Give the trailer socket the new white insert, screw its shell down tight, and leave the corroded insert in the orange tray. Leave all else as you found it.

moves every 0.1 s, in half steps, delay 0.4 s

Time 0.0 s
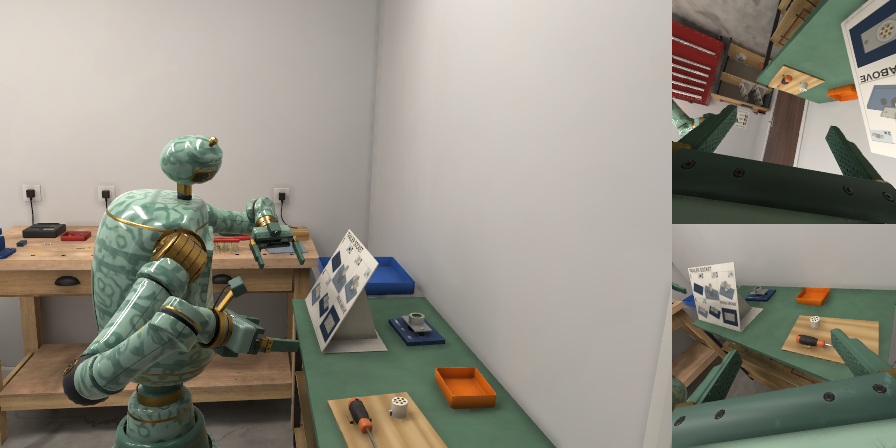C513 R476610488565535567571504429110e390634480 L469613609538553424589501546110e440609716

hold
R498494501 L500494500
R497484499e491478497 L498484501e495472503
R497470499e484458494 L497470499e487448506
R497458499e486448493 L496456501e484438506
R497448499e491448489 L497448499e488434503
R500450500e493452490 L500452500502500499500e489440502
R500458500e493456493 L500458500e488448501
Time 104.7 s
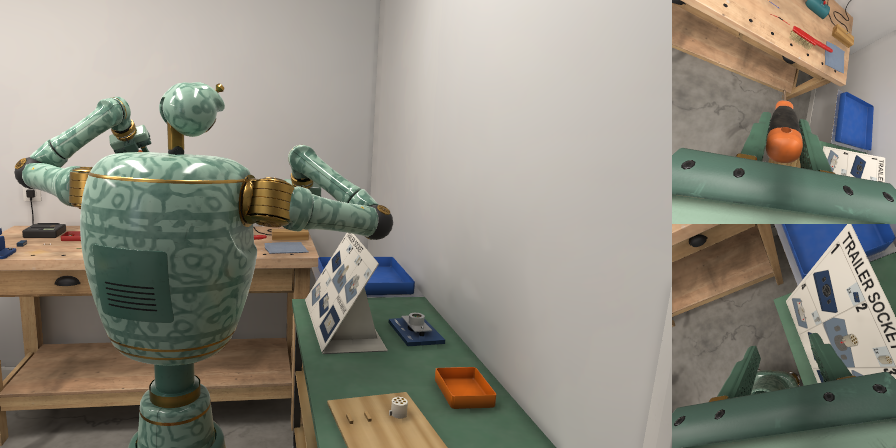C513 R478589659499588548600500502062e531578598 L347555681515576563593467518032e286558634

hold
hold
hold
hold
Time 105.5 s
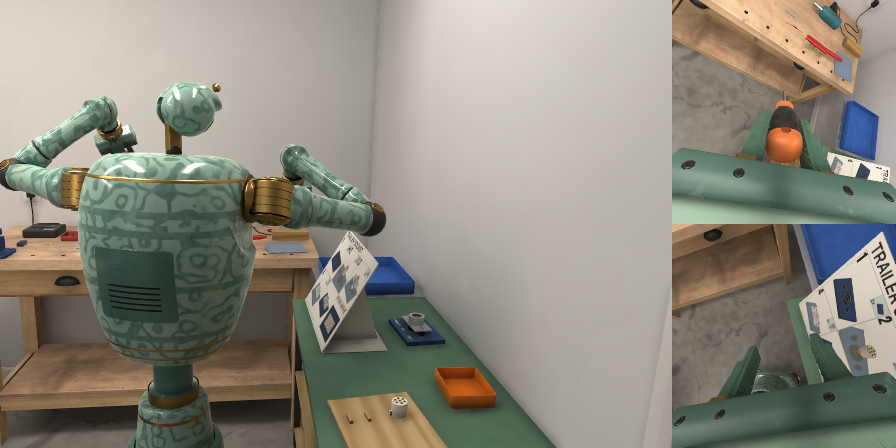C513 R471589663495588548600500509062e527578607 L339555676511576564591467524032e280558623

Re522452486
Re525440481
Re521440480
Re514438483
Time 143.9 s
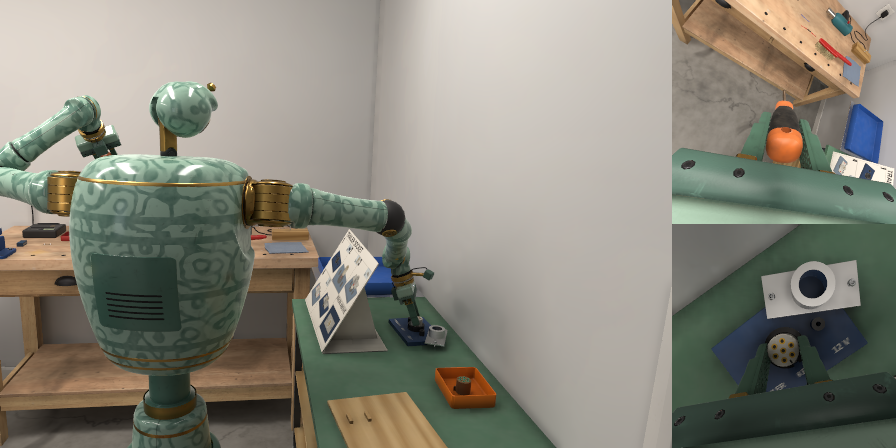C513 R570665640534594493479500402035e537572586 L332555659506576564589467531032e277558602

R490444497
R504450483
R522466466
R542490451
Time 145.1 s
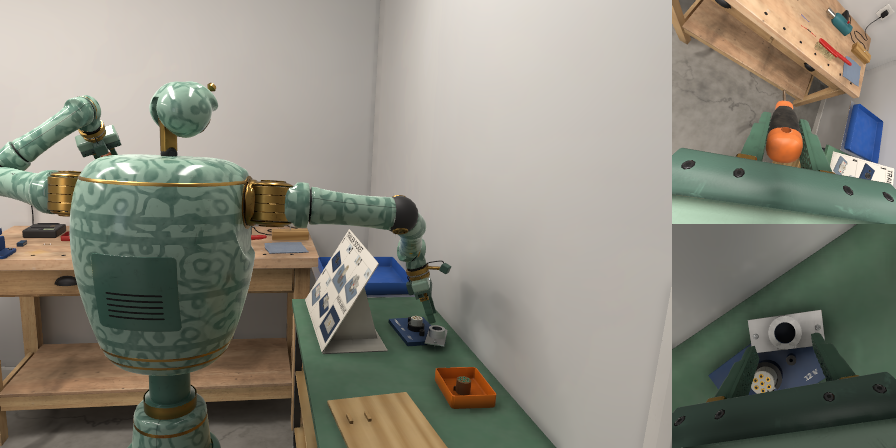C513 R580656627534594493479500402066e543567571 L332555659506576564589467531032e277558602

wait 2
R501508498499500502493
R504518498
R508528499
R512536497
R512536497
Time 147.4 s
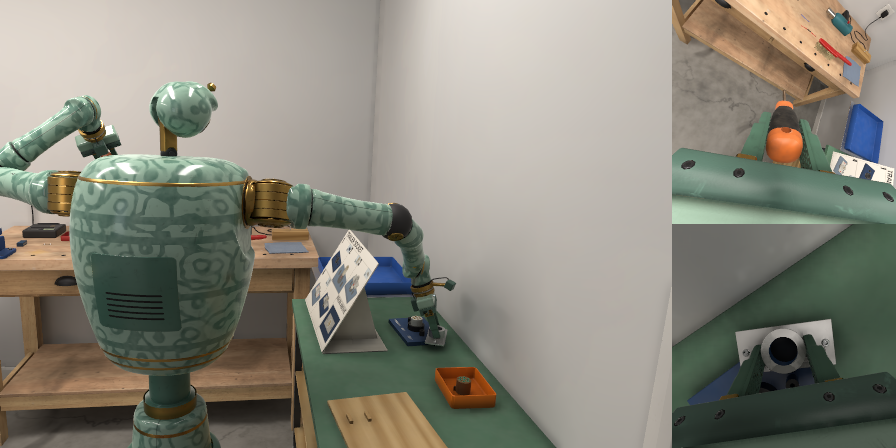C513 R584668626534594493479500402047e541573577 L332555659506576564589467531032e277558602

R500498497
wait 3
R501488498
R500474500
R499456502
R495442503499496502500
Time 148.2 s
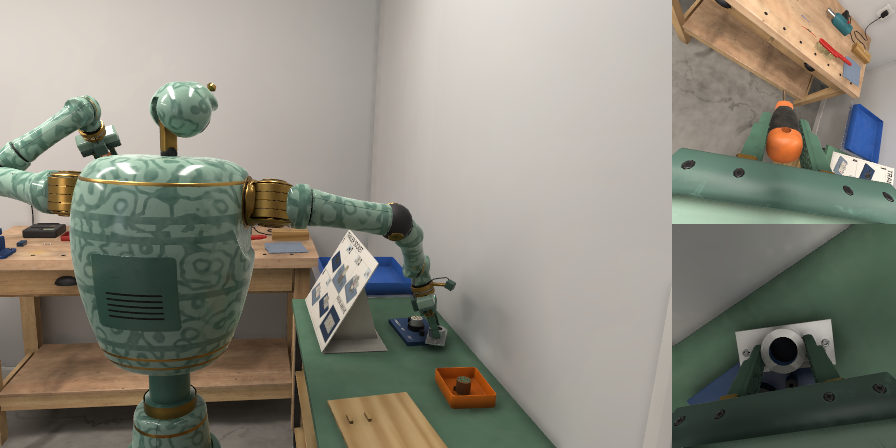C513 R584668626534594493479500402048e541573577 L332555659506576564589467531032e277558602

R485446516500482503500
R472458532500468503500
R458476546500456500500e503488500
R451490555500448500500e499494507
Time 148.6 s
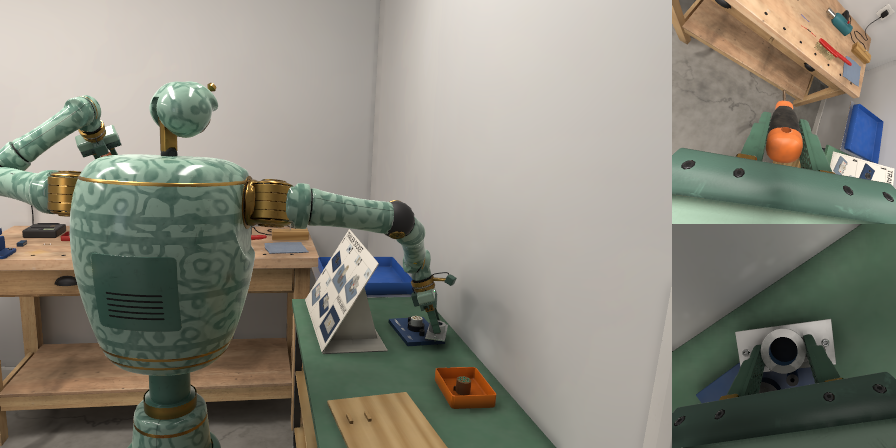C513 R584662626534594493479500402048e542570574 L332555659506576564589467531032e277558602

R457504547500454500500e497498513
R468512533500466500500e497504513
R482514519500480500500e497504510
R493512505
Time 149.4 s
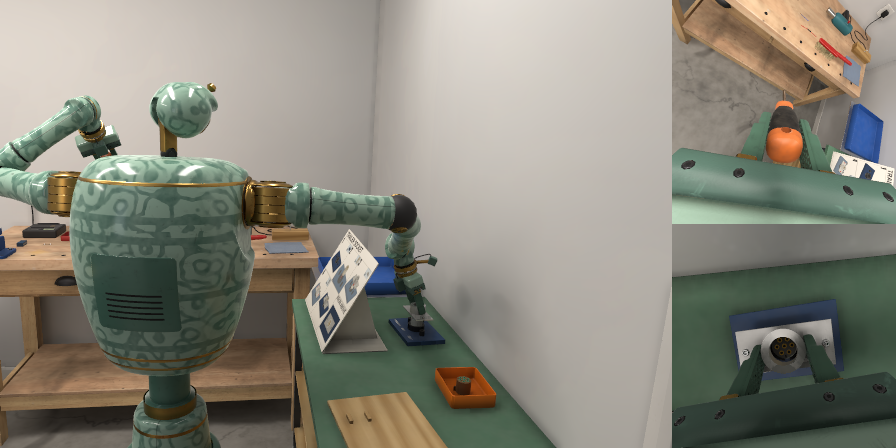C513 R571655640533594509529500404048e543567574 L332555659506576564589467531032e277558602

hold
R501502498
R503506500501502498500
R502508501
R500508500
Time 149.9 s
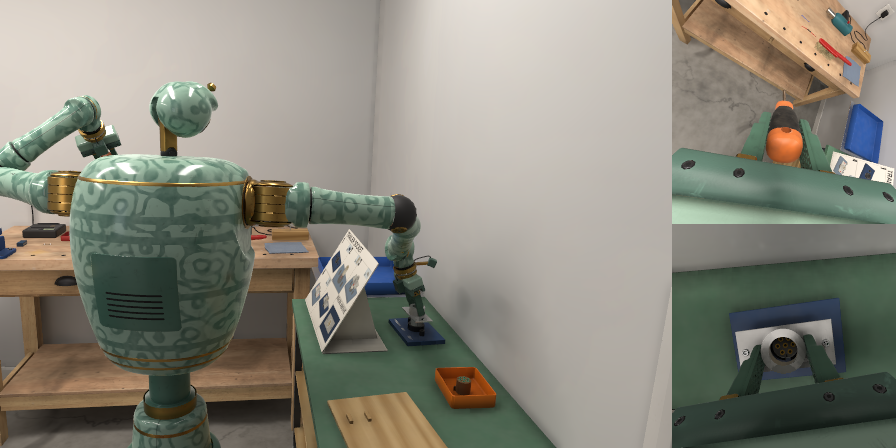C513 R570656641532594510530500405048e543567574 L332555659506576564589467531032e277558602

R500510497
R500510497
R500510500
R500506500
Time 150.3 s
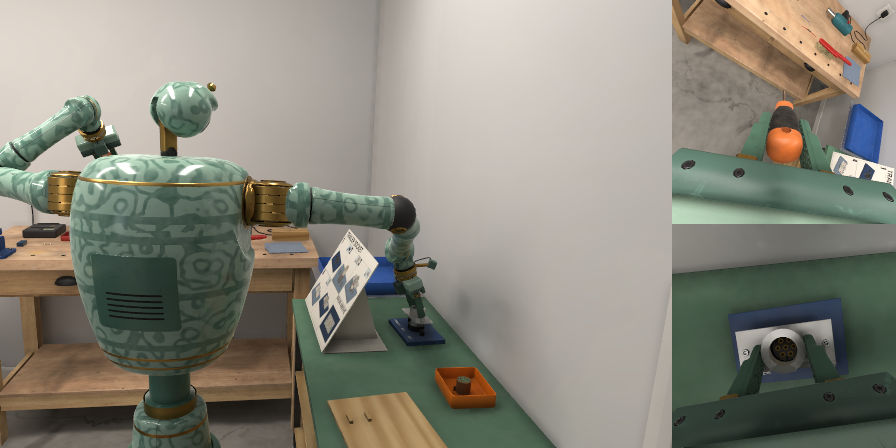C513 R571658641532594510529501404048e542567575 L332555659506576564589467531032e277558602

hold
hold
hold
R498500499
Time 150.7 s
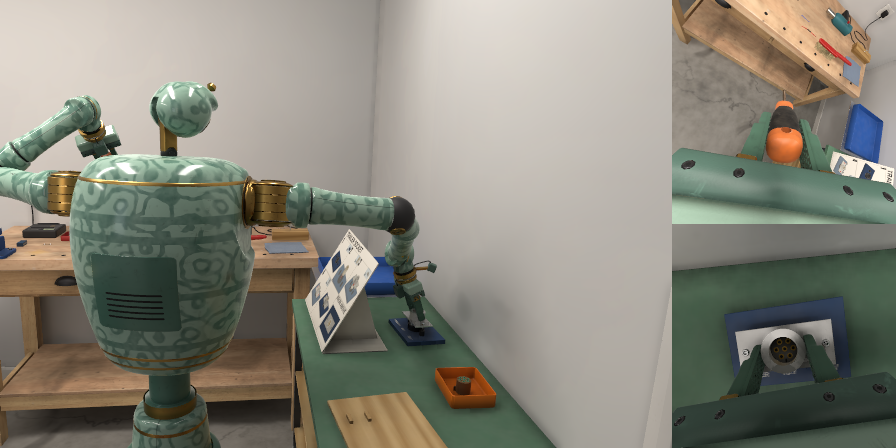C513 R571661641533594510529501404048e542568576 L332555659506576564589467531032e277558602

R497502498
R497504498
R498508499
R500510500
R500510500
R500508500
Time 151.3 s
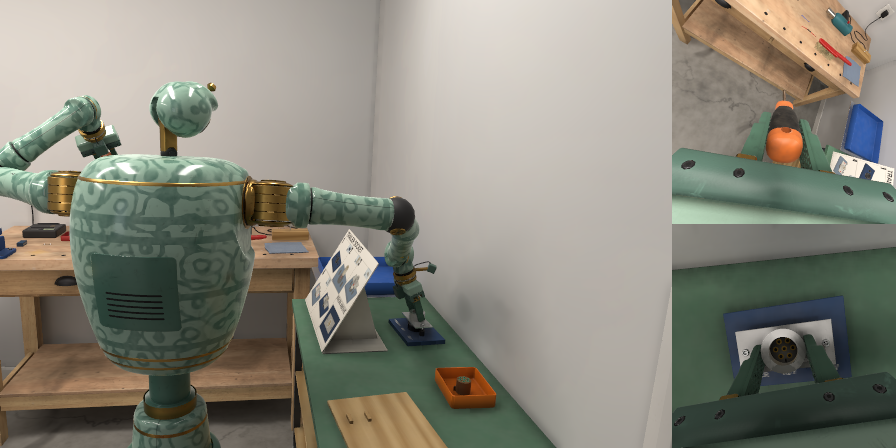C513 R571661641533594510529501404048e542569576 L332555659506576564589467531032e277558602

R500506497
R500502497
hold
hold
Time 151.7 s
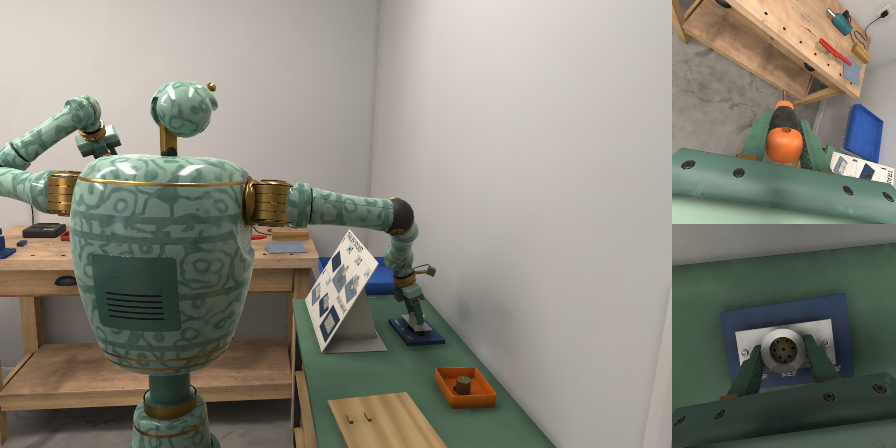C513 R570663640532594510529501404048e541570577 L332555659506576564589467531032e277558602

R500500500
hold
hold
hold
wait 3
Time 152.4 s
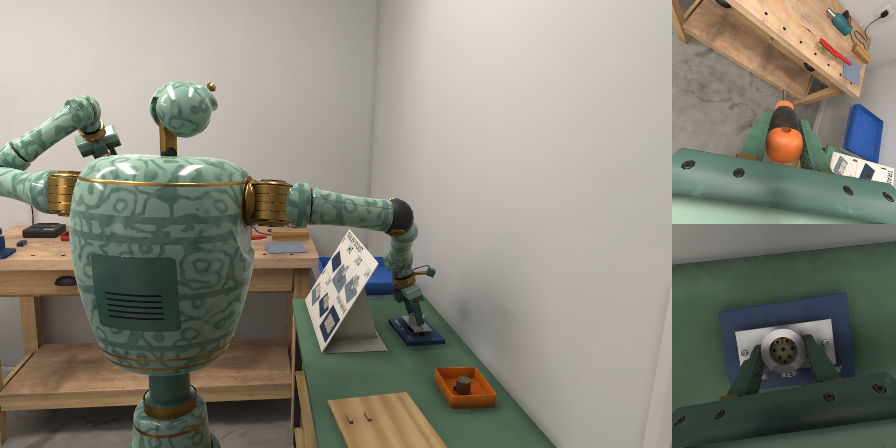C513 R570664640533594510529500404048e541570577 L332555659506576564589467531032e277558602

hold
R500500500500500500511
R498500499499498502500
R497490498
R494474498500500500500
R487450500
R481430505500498500500
R480418522499496502500
R481412543499492502500
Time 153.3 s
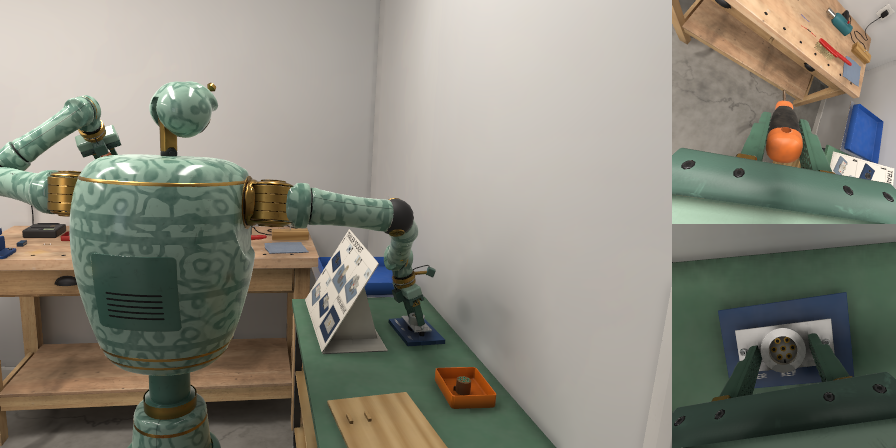C513 R570664640532594510530500405059e541569577 L332555659506576564589467531032e277558602

R478408562500488503500
R475406572500486503500
R470404573499482502500
R462404570499480502500e487470546
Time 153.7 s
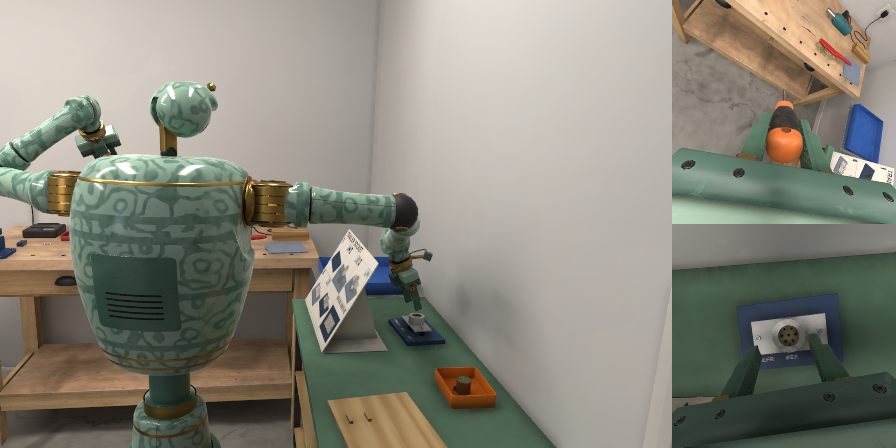C513 R567649642532594511531500405059e543565572 L332555659506576564589467531032e277558602

R453404565500480503500
R444404560500478503500
R434408550500474503500
R425412545500472503500
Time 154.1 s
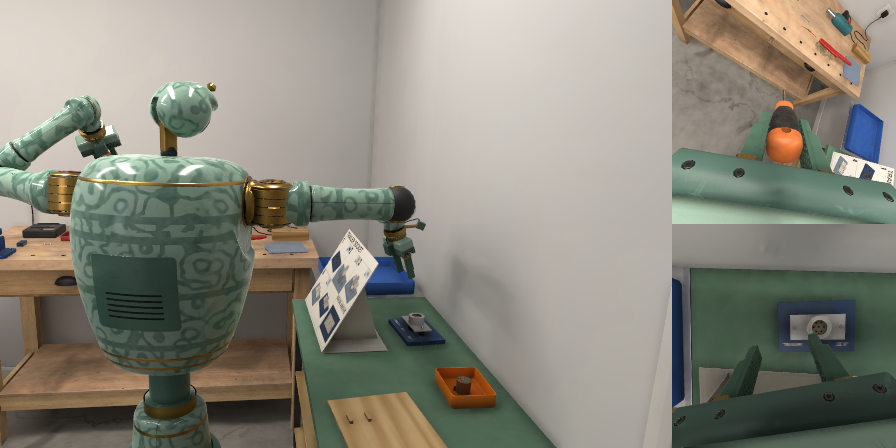C513 R562631655529595514540501408059e542561578 L332555659506576564589467531032e277558602

R414420537500470503500
R406428527503468502500
R395438516503464502500e488470516
R388450505503460502500
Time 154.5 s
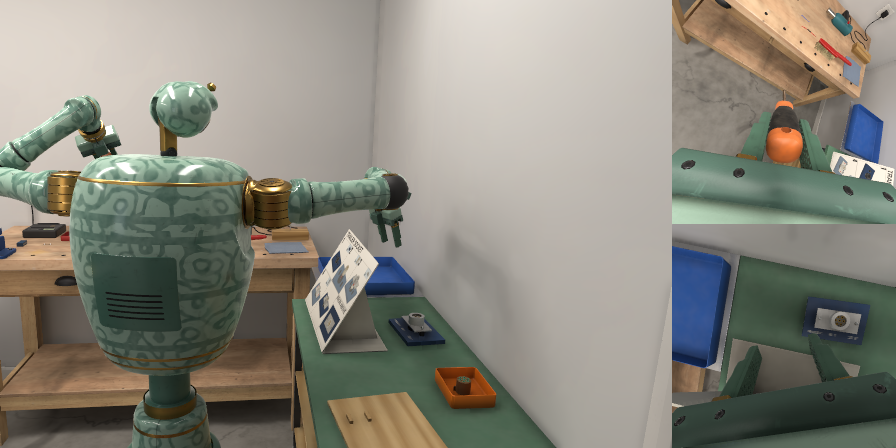C513 R551610669525595518555501417059e538554587 L332555659506576564589467531032e277558602

R381462492504458501500
R380476481506458499500
R379488472508456499500
R379498465508454499500
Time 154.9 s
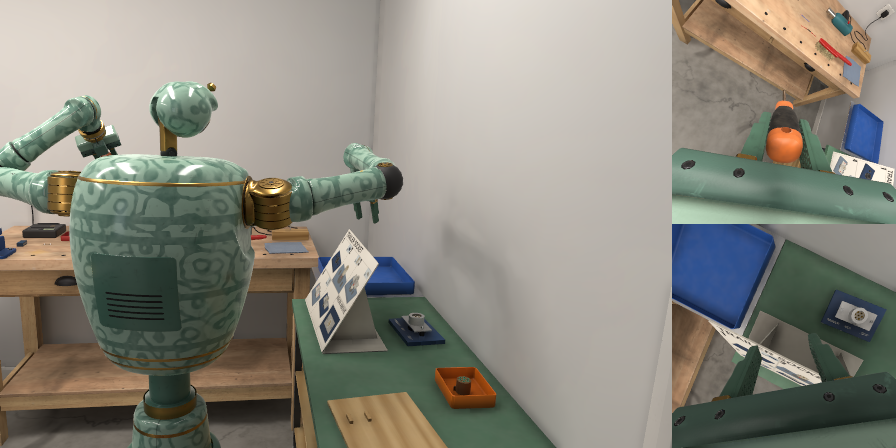C513 R528591676517595526576504435059e535548592 L332555659506576564589467531032e277558602

R380506458508454499500e499498502
R384512453510454498500e495496506
R389514450511454496500
R401512451511456496500
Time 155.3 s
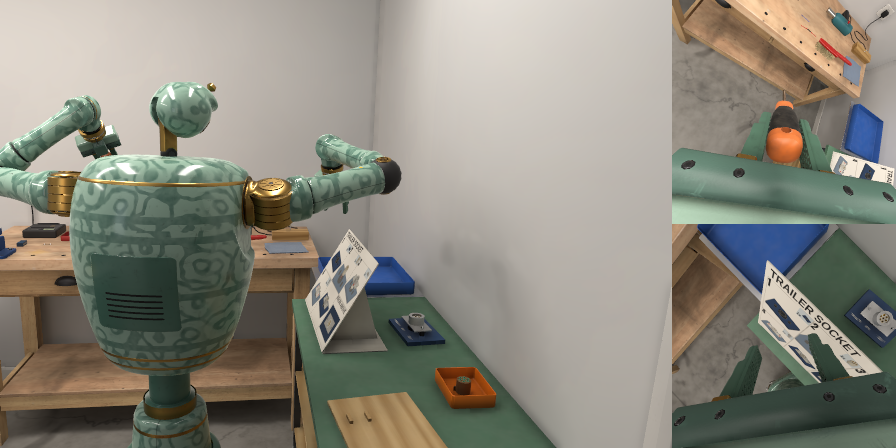C513 R501585672509593535593505464059e534546592 L332555659506577564589467531032e277558602

R425510463510466498500
R452508474506478499500
R476504486503488500500
hold
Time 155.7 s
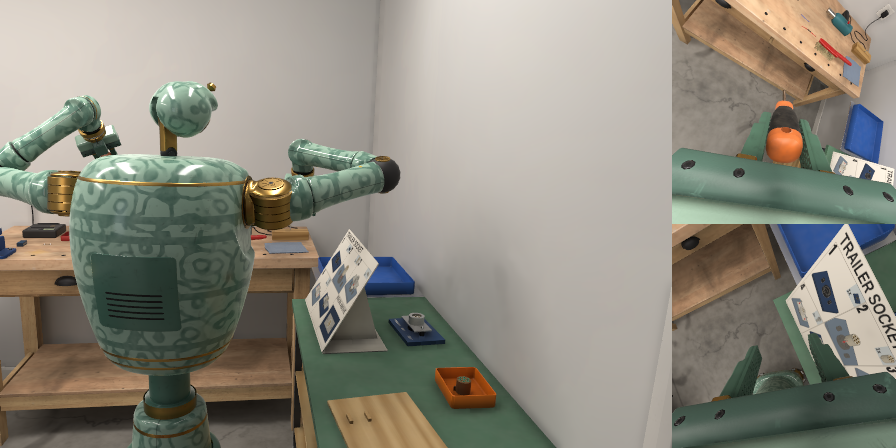C513 R476587662499590543600502498059e533546594 L332555659506576564589467531032e277558602

hold
R500500500
hold
hold
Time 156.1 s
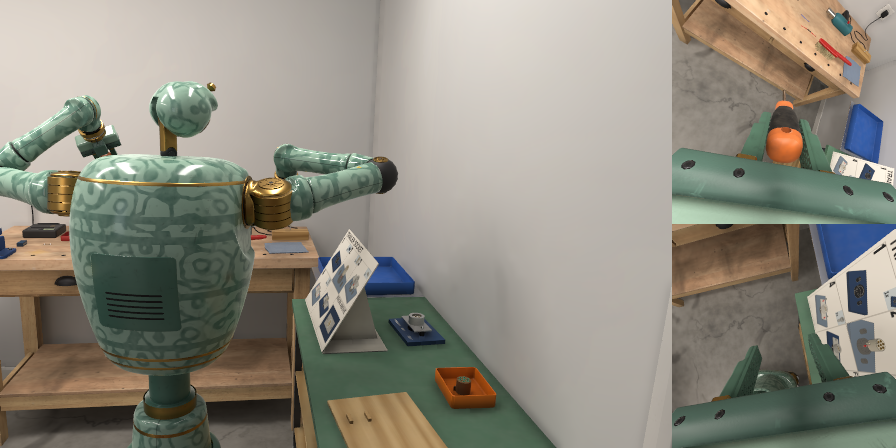C513 R464588656492588547599500517059e532546596 L332555659506576564589467531032e277558602

B500500498
B501500494
B502500487
B502500480
B503500474
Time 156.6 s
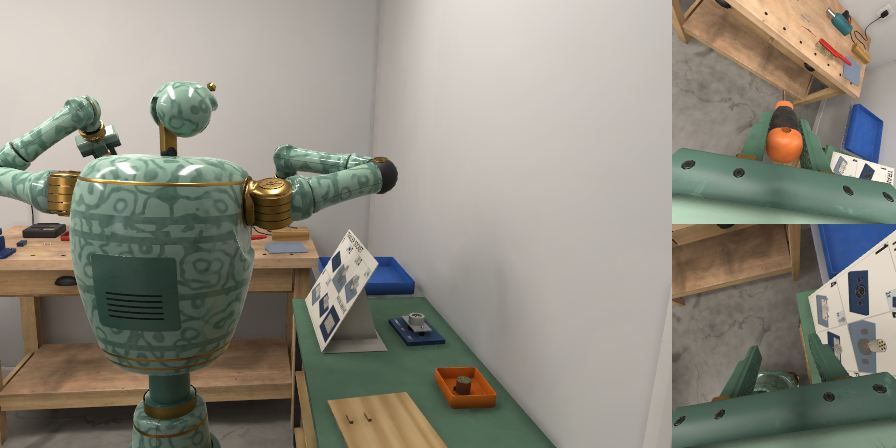C513 R464589656492588547599500517059e532546596 L332555659506576564589467531032e277558602

B504500467
B505499460
B505499454
B506500448
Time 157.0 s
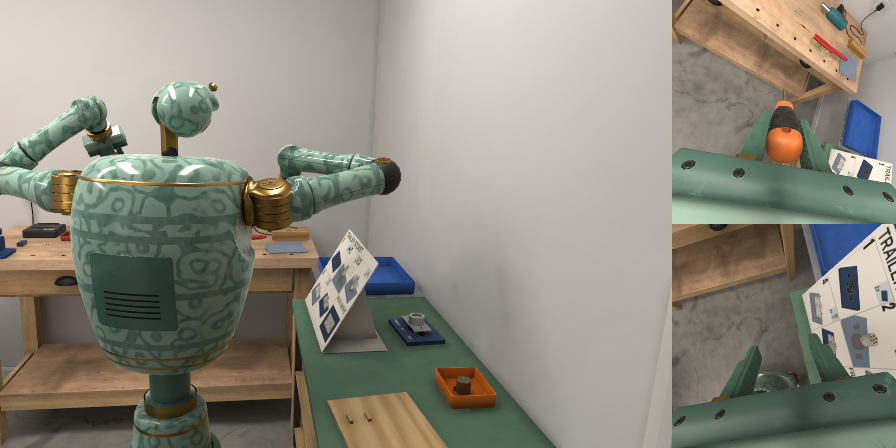C513 R469589654494588547599500512059e534546592 L337555663509576564591467526032e279558608

B507500444
B507499439
B508499434
B508499430
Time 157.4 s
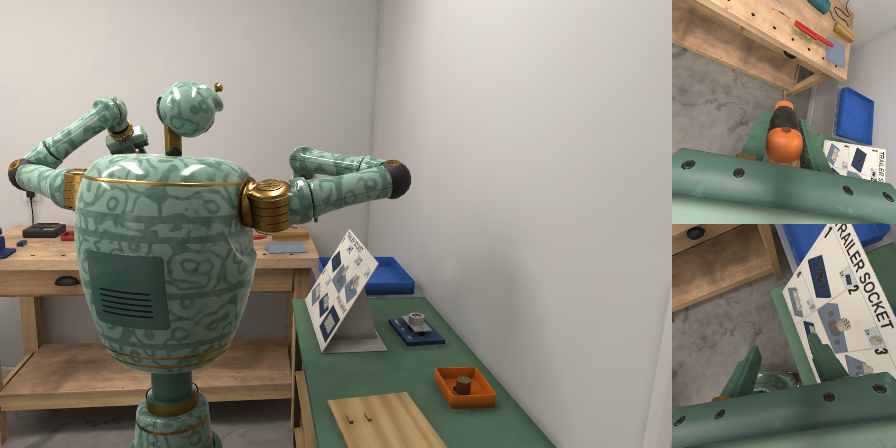C513 R483589647500588548600500499059e539546578 L353555673517577562593467514032e287558625

B509499426
B509499424
B509499421
B510499420
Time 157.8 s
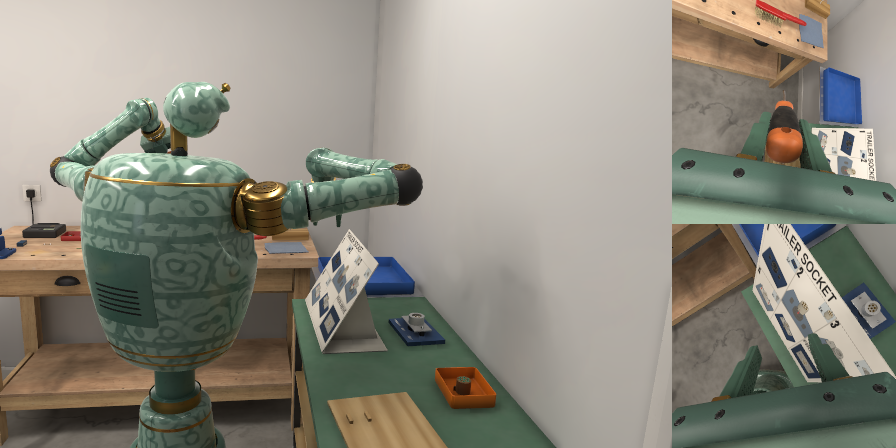C513 R501589633510588547598500480059e542546556 L378555684529576558594467496032e304558649

B510499419
B509499418
B509499417
B510499418
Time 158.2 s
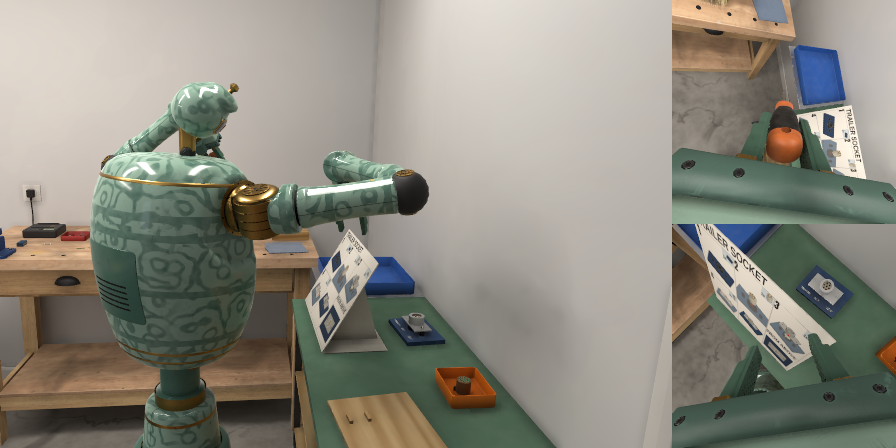C513 R519589612520588543590500457059e540546527 L412555691542576549591467474032e331558673

B510499420
B509499421
B509499423
B509500426
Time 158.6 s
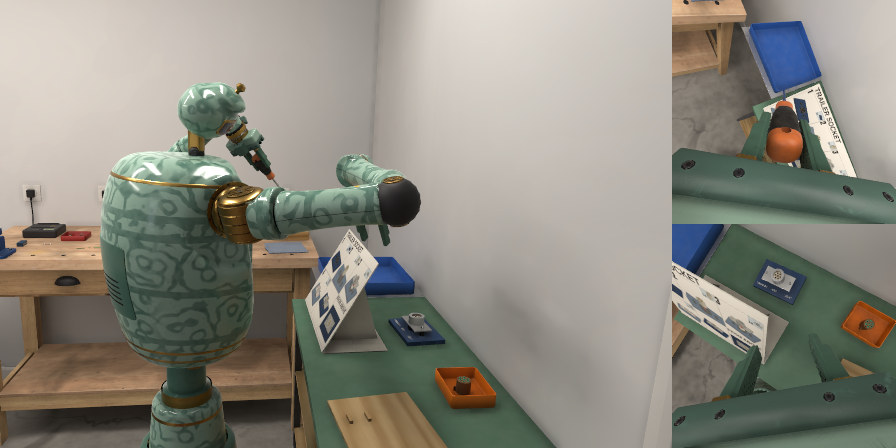C513 R532589586531588537576500436059e531546498 L449555689553576537581467451032e366558692

B508500430
B508499433
B508499438
B507499442
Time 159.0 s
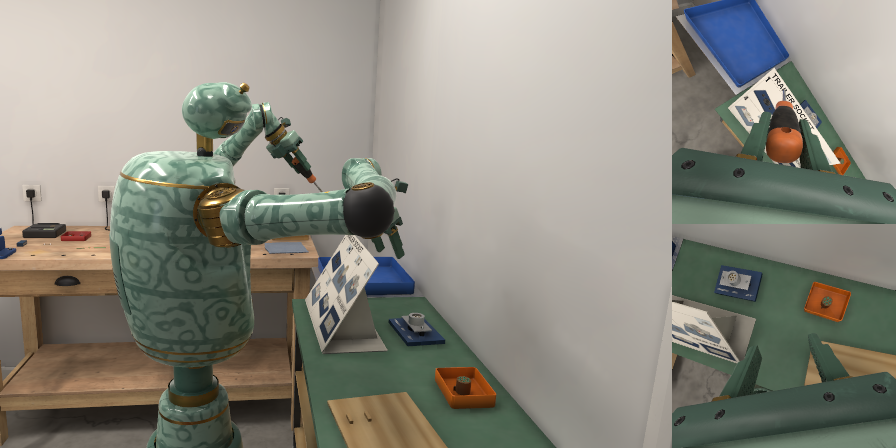C513 R538589558539588528559500419059e516546473 L482555679560577523567467433032e403558702

B506499447
B505500454
B505500459
B504500465
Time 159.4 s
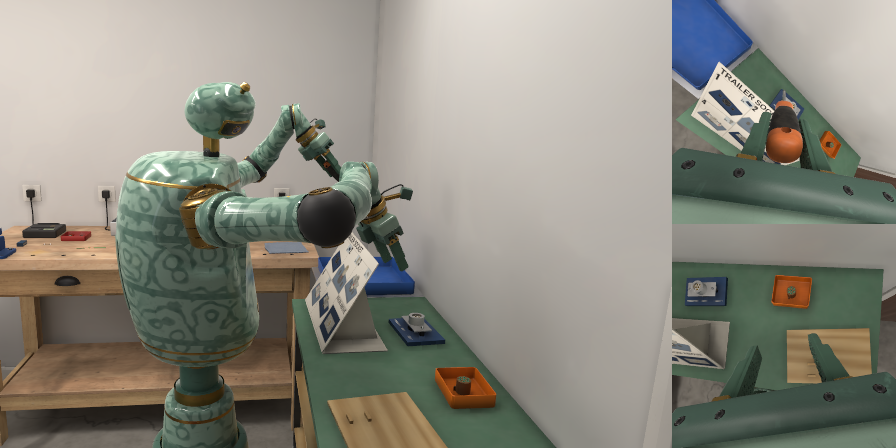C513 R538589535543588520541500409059e499546456 L507555664564577511552467421032e435558703

B503500472
B503500479
B502500486
B501500492
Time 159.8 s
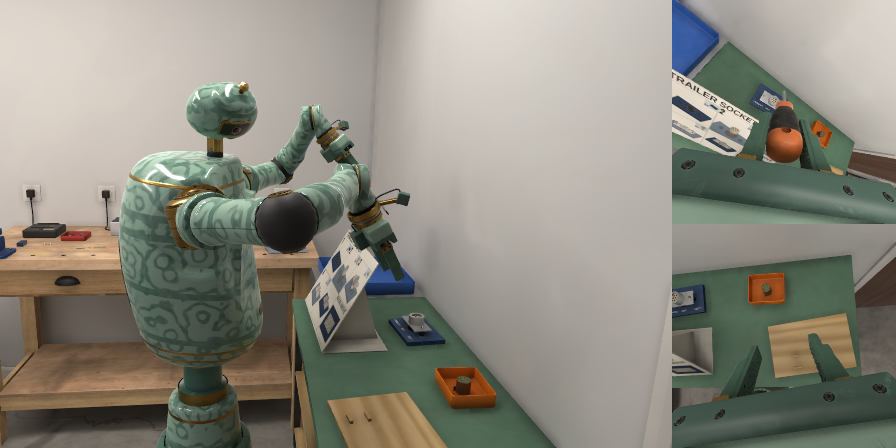C513 R535588519546588514528500404059e484546445 L522555651564576502541467415032e458558699

hold
hold
hold
L507512501497496503500
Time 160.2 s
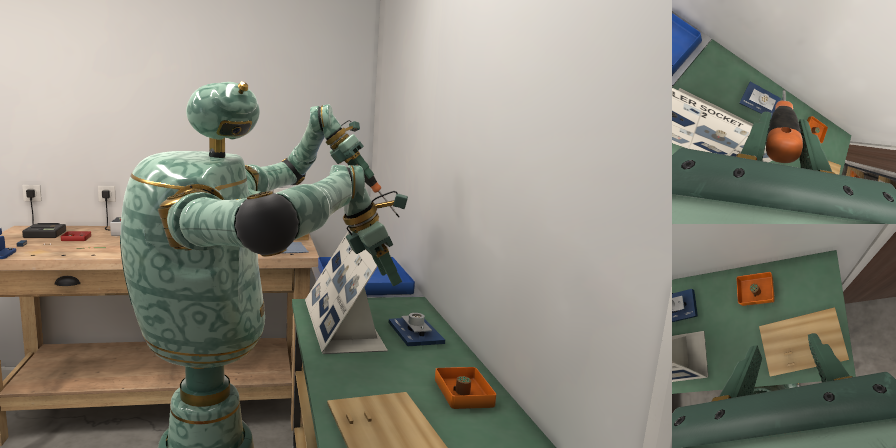C513 R533589513546588511523500403059e477546442 L528555646564576498536467413032e468558697

L519530503495490509500
L532552507490484518500
L543570509486478522500
L550584510483472525500
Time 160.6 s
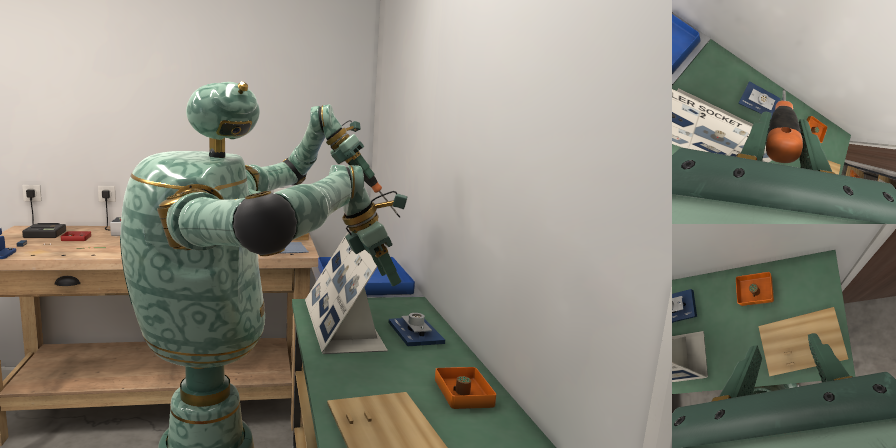C513 R533589513547588511522500403059e476546441 L528555645564577498536467413032e469558697

L553590510483470528500
L553590510486468528500e540534474
L553588510489468528500
L553588510489468528500
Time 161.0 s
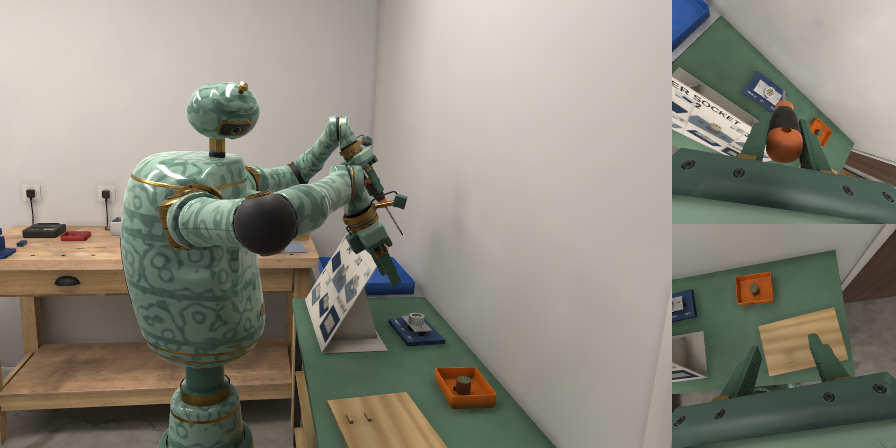C513 R533589513547588511522500403059e476546441 L535566647555584499550466420032e471561695

L553588510490466526500
L553588510493466526500
L553586510494466527500
L551582509497466527500e551526441
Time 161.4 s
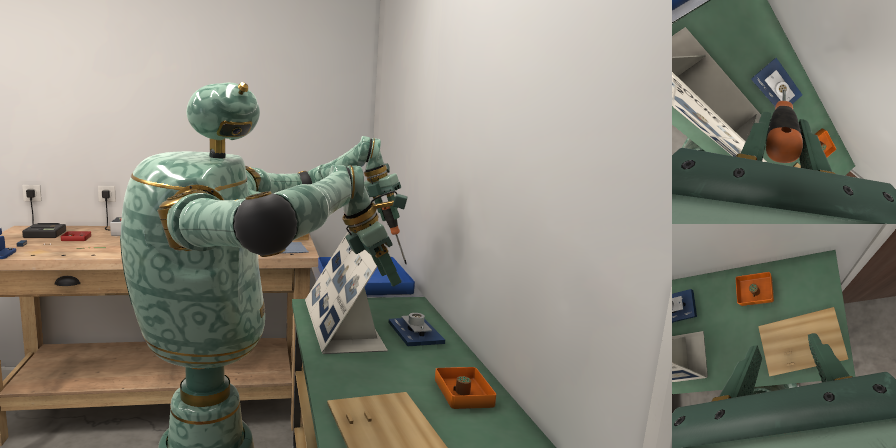C513 R533589513547588511522500403059e476546441 L548589650533594499576473441032e479568690

L546574509498470523500
L533554505499478516500
L521532503500484508500
L509514502
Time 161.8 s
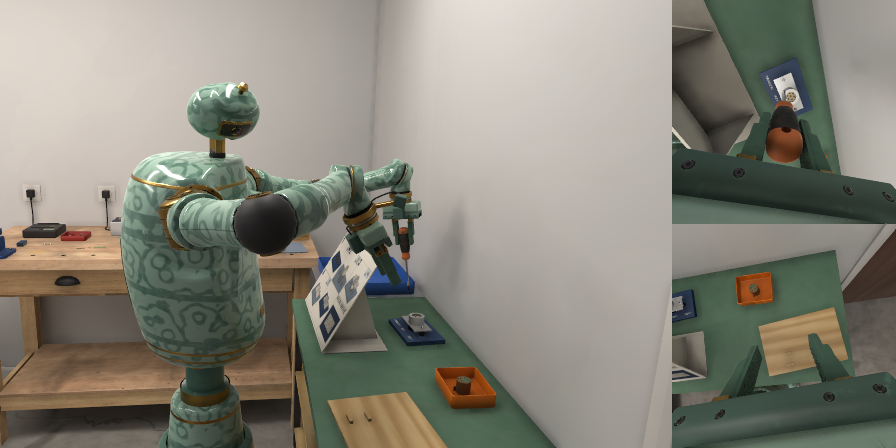C513 R533589513547588511522500403059e476546441 L559606652514599499591486462032e489574681

L501502501500498500500
L500498500500500500500
hold
L499498499500498500500
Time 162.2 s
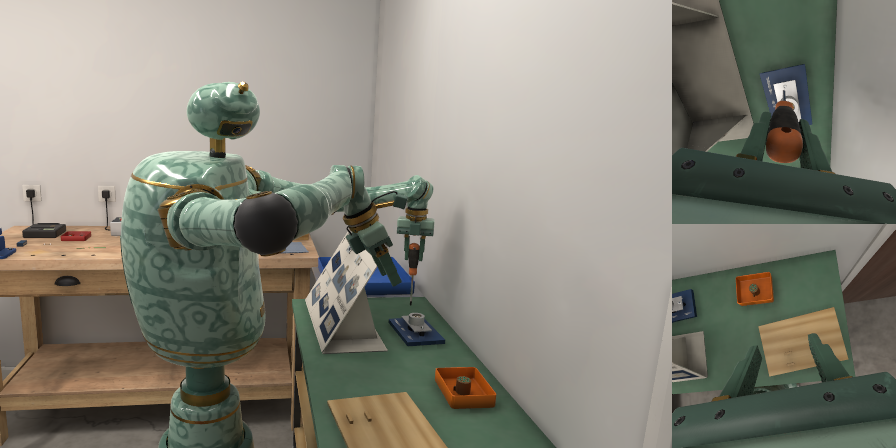C513 R533589513546588511522500403059e476546441 L567620653500600499598500480032e498577670

L499504499500490500500
L500512500500480500500
L501520499500468500500
L500524497500462500500
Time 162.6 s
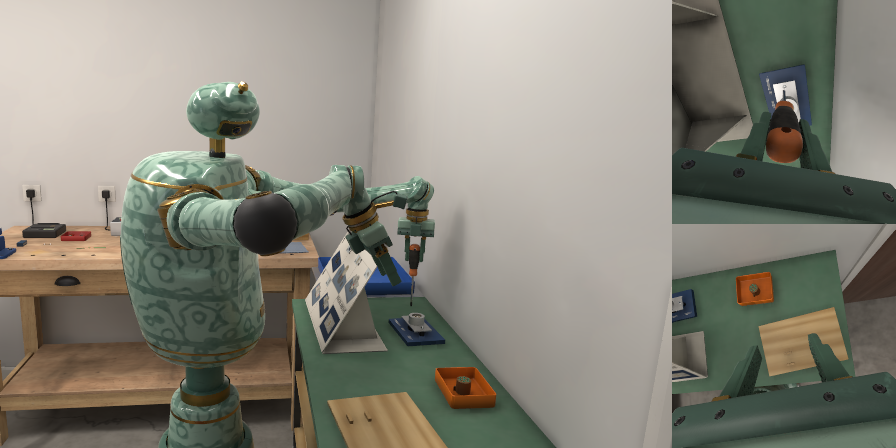C513 R533589513546588511522500403059e476546441 L567620653500600499598500480032e498577669

L500522497500474500500
L500516500500488500500
L499512499
L499508499500506500500
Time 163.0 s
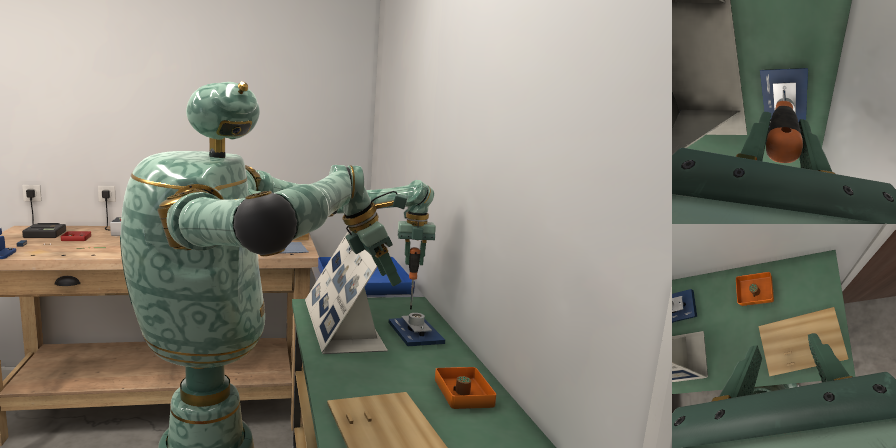C513 R533589513546588511522500403059e476546441 L567623653500600499600500499032e498578669

L499506501500544500500
L499508501499584501500
L500508500499600501500
L500508500500602500500
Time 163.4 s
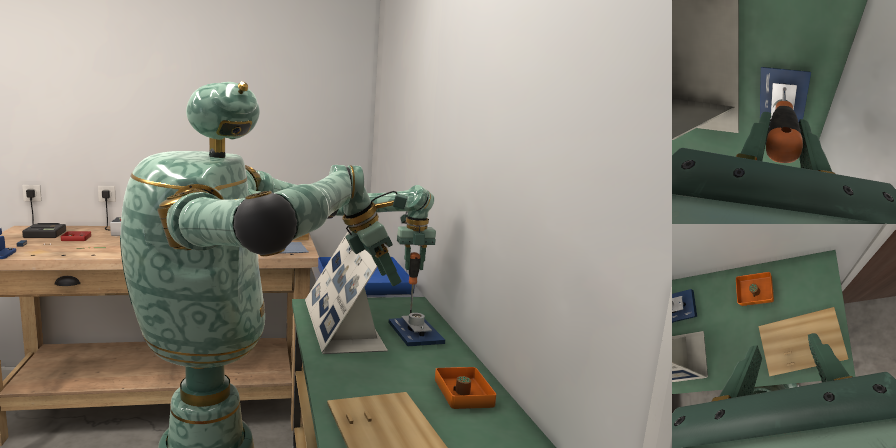C513 R533589513546588511522500403059e476546441 L567627653500600499600500508032e498579669

L500508500500604500500
L500508500497604500500
L500508500497604500500
L501508499499604501500
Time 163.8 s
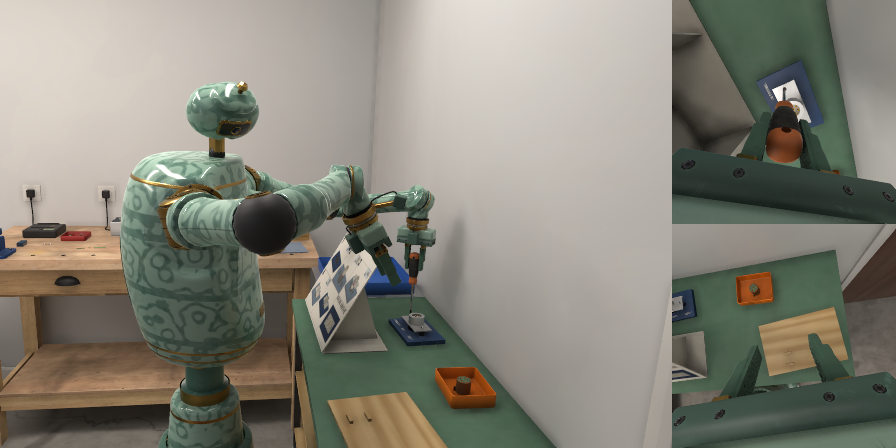C513 R532589513547588511522500403059e476546441 L567627653499600499586500449032e498580668

L500508497499604501500e501518487
L500508497497604500500
L500508497497604500500
L500508497497604500500
